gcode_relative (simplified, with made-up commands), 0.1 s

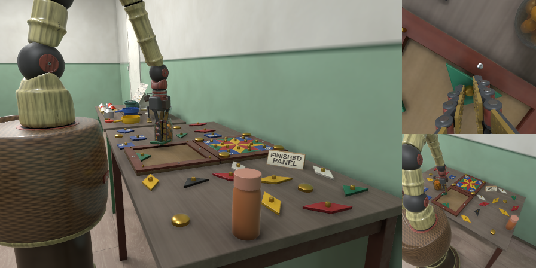R 367 316 68, 0 -1 -100, 62 78 -1, 12. Base. Camera 465 -935 371, 6 97 -23, 100 -6 0

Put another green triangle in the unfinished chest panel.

G91 G1 X0.2 Y-1.1 Z-1.2 A0.0 B0.0 C0.0 S0.3
